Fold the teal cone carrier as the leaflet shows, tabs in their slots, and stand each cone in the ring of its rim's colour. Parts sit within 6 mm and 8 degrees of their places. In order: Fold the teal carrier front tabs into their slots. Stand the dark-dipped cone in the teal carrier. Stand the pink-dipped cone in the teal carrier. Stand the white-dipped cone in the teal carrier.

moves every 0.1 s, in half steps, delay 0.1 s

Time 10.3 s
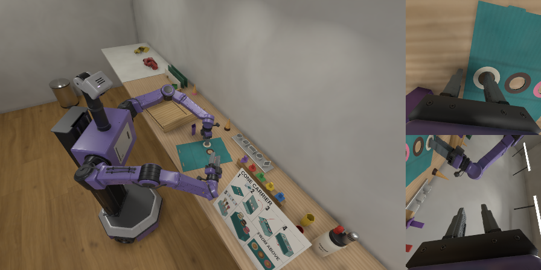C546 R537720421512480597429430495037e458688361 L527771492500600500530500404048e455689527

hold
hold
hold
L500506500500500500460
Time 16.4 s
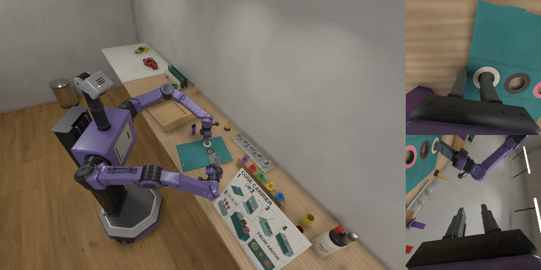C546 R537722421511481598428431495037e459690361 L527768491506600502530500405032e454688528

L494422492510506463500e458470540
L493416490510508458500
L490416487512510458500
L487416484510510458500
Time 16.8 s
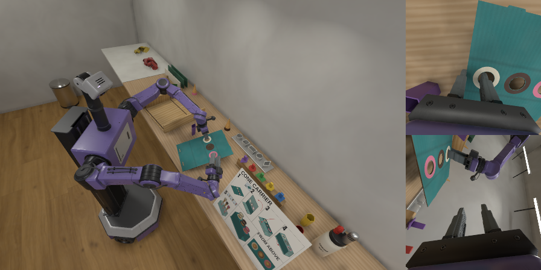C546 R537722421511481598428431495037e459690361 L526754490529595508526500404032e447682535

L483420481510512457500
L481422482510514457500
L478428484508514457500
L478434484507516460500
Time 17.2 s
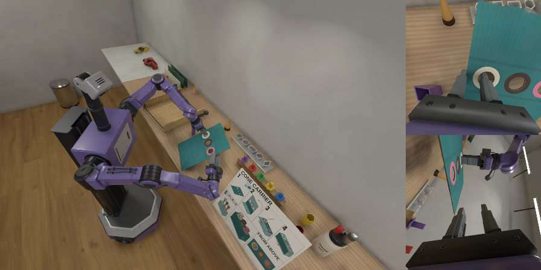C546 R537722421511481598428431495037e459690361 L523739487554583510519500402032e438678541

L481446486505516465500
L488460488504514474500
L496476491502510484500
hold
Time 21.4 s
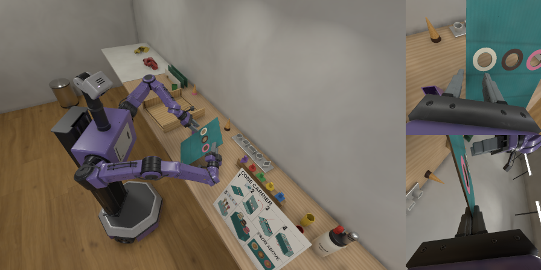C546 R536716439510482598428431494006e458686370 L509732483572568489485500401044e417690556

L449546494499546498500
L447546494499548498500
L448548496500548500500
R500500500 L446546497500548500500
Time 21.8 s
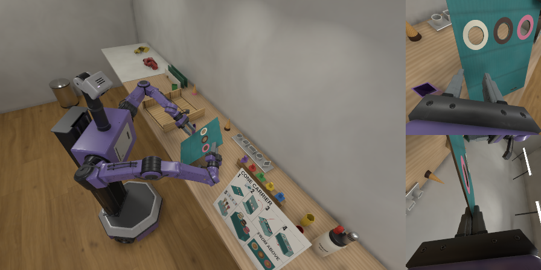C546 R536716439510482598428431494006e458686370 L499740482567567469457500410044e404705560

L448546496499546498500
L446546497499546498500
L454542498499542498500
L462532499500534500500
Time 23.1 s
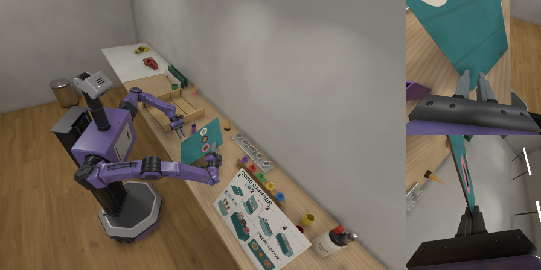C546 R536716439510482598428431494006e458686370 L485754482547566442422500437005e388717558

R497508499503500477500 L533530501
R493514499503500466500 L536534502
R486520497504500459500 L533536501
R478526499503500455500 L529540501
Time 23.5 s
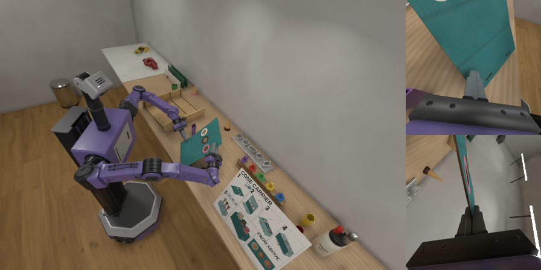C546 R536717438508479598420441494006e459689370 L490759482547567442422500437000e394713559

R468530501504498455500e503524488 L522544501
R460530502504498455500 L517544504
R454522500506498454500 L510536502
R452508499505498452500 L505524502
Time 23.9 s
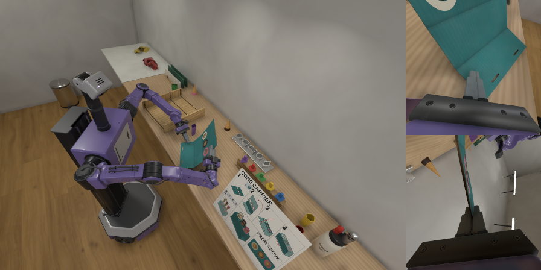C546 R532721438503477597408462493007e459693368 L494765482547566442422500437000e401708559

R451496497505498452500
R449494498504498453500
R450496500504498453500
R450498500501498452500
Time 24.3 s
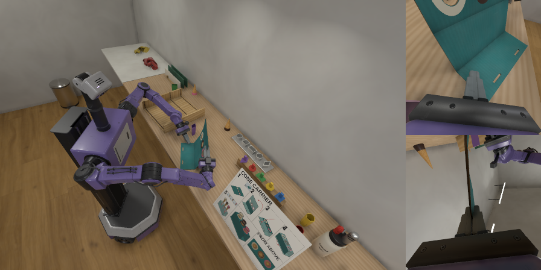C546 R522722437494474596400494493006e459689365 L495767482548566442422501437000e403707559

R450502500503498451500
R450506500503498451500
R452510499504498453500
R452512499502498454500
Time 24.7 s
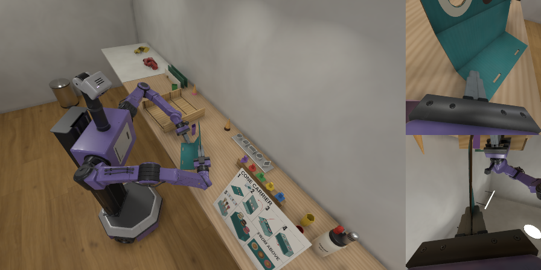C546 R513721436487475596403524493006e458684361 L495767482548566442422501437000e403707559

R452514499504498453500e494490472
R452516499504498453500e494492470
R454516498504498453500
R456518499504498453500
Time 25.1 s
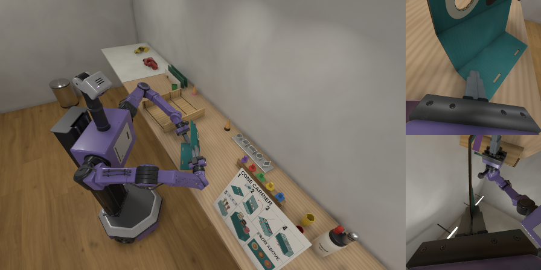C546 R505722436481477595412547493006e457682356 L495767482548566442422501437000e403707559

R458522499504498453500
R460526498504498453500
R462528499504498453500
R464528498503498451500
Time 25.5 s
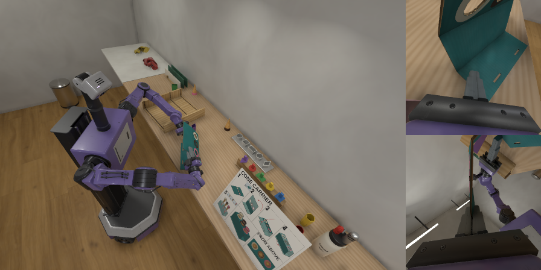C546 R496726435474483595432573495006e456680352 L495767482548566442422501437000e403707559

R464528498505498450500
R466528497505498450500
R473526498505498452500
R480524498504500453500
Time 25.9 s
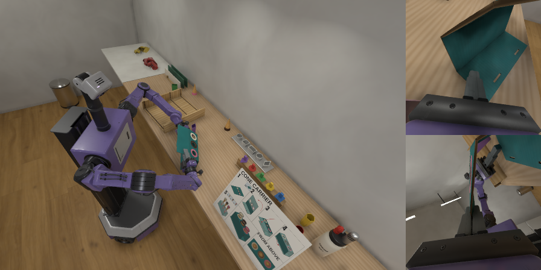C546 R489731435470489595456590496006e455680349 L495767482548566442422501437000e403707559

R484524498504500453500
R488522498503500451500e498492501
R491524499503500451500e497490503
R493522499503500451500e498484510
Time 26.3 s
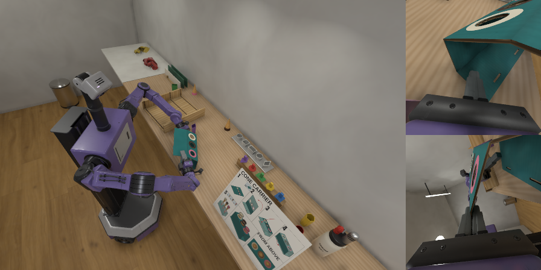C546 R486735435467496594483599499006e454680347 L495767482548566442422501437000e403707559

R493524499505500450500e498486512
R496524500505500450500e498490505
R496524500504500453500e498494501
R497522499504500453500e498490505
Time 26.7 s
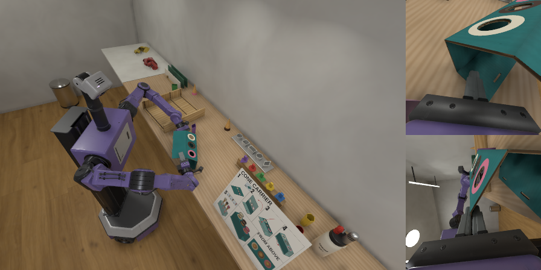C546 R484739435467503594513599501006e454678348 L495767482548566442422501437000e403707559

R497522499504500453500e498490505
R500524500503500451500
R500524500503500451500
R502522499503500451500
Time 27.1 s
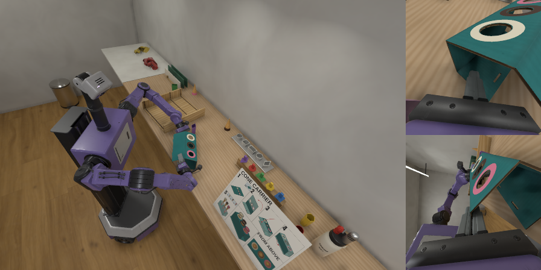C546 R483743434469510595541591503006e454677349 L495767482548566442422501437000e403707559

R504518500505500452500e497494497
R506516499505500452500e497490503
R509518501505500450500e498494501
R512518502505500450500e498504486
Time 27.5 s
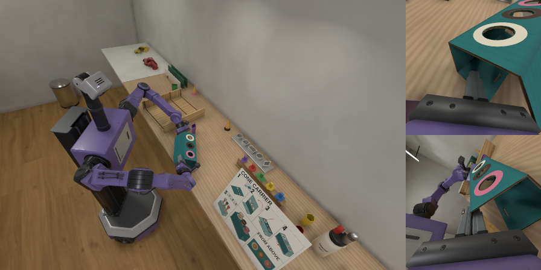C546 R483746434472516595562578505007e453675348 L495767482548565441422501437000e402708559

R514518503505502450500
R514518503505502452500
R515516504505502452500
R515514504505502452500
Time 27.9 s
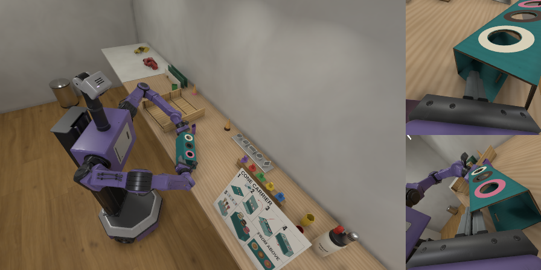C546 R485748434478522595584553507007e452675346 L495767483548564441422502438000e402708559

R515508504505502452500
R512508503504502453500
R512510503504502453500
R510514502503502455500
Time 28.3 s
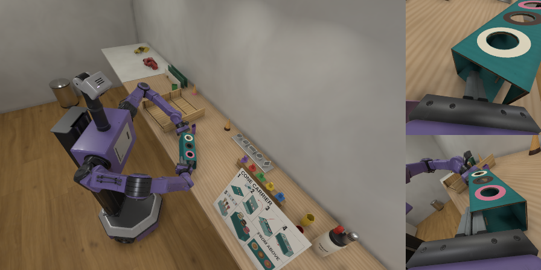C546 R487750434484524596595530508007e452677342 L495767482548565441422501437000e403707559

R509516501504502463500
R504516500502502473500
R503512501
hold
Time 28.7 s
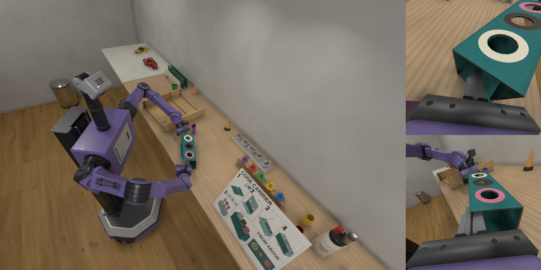C546 R488752435491525596600505509007e452681338 L495767482548566442422501437000e403707559

hold
hold
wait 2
R505504502
hold
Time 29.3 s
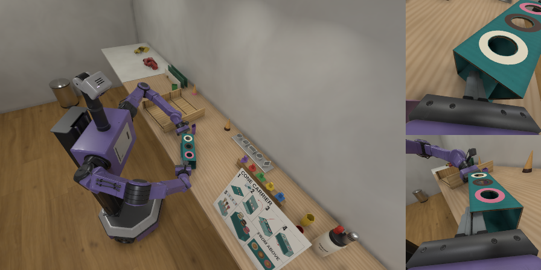C546 R488753435492525596600501508007e452681337 L495767482548566442422501437000e403707559

hold
R503502503
hold
R503502503499500498500
hold
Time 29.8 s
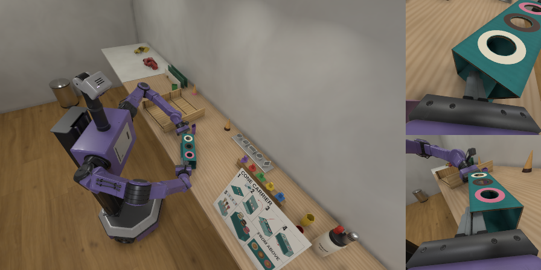C546 R488753435492525596600501508007e452682338 L495767482548566442422501437000e403707559

R503504503
R503506503498502496500
R503512503500502496500
R503514501500502496500
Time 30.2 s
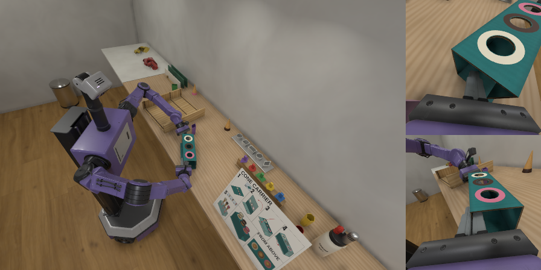C546 R488754435492525596600500509007e452682338 L495767482548566442422501437000e403707559

R503516501500502496500
R503516503499502494500
R503516503
R503516503499500498500
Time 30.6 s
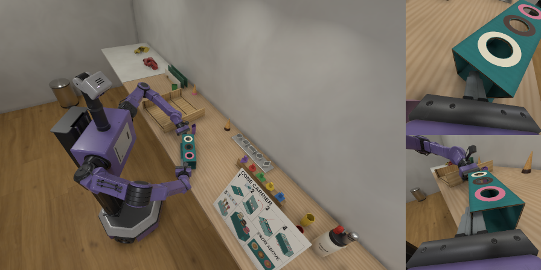C546 R488756435493524597600497508007e452684337 L495767482548566442422501437000e403707559

R503518503
R503518503
R505516502
R505510502
R505506502
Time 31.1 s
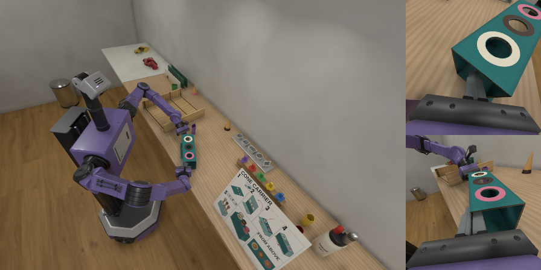C546 R488756435492524597600496509007e453685337 L495767482548566442422501437000e403707559

R505502502
R505500502
hold
hold
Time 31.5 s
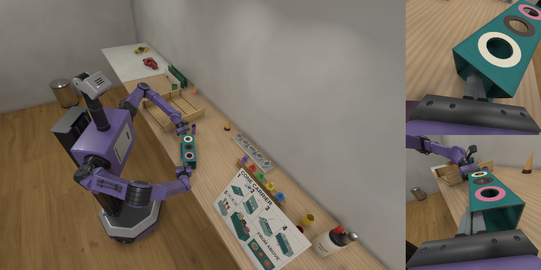C546 R488756435492524597600497509006e452684337 L495767482548566442422501437000e403707559

R503500503498502501540
R503500503500502500540
R503502503500502500540
R503502501500502500520
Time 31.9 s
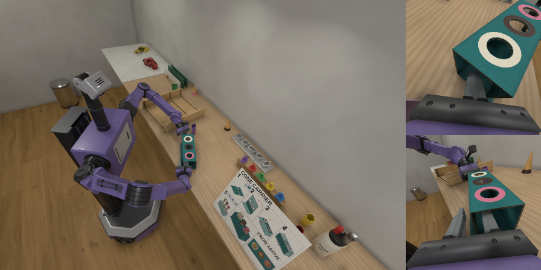C546 R489756435493525597600497508047e452684337 L495767482548566442422501437000e403707559

hold
hold
hold
R501500497 L496510502
R501498493 L495506504
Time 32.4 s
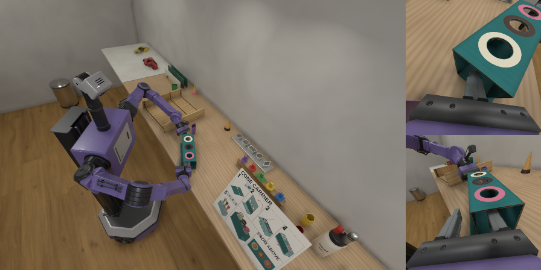C546 R489756435493525597600497508056e452684337 L495767482548566442422501437000e403707559

R503492477 L488492514
R504488459 L481476521
R505482446 L472454532
R503480442 L466444538
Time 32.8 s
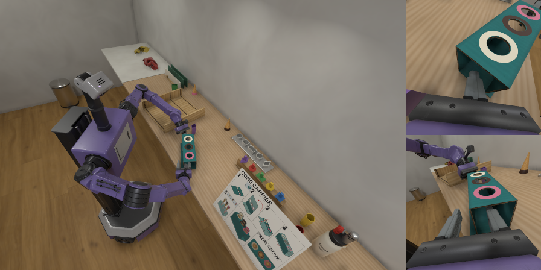C546 R489755430493525597600497508056e451683335 L493765485547566442422500437000e398711559

R502484454 L469452535
R501490471 L479466527
L488482514
R501500497 L496492506
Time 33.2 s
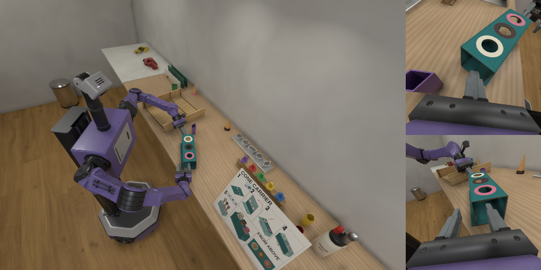C546 R490752422494525597600497508056e448680331 L488757491547566442422500437000e387719557

hold
hold
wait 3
R497498499
hold
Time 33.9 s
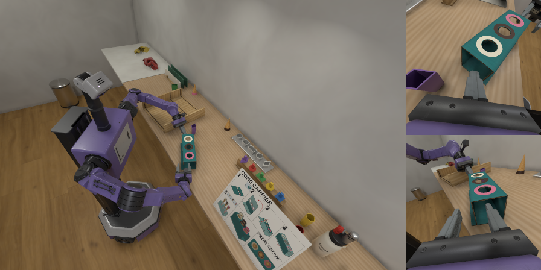C546 R490752422493525597600497508056e448680331 L488756491547567442422500437000e386719557

hold
hold
hold
L499486507503498501540
L495470519506494504540
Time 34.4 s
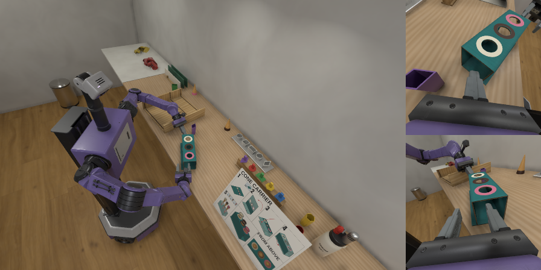C546 R489752422493525597600497508056e448679330 L488756491547567442422500437000e386719557

L492440538511486506540
L488416553515478509517
L487398566517474510500
L485390572520472511500
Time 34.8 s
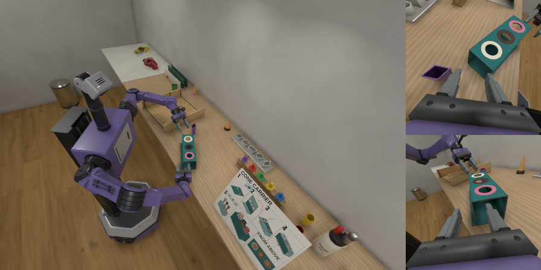C546 R489752422493525597600497508056e448679330 L487747497549571449427501432056e383719557

L486386574520472511500
L484384574521470513500
L484384574521470513500
L484384574521470513500
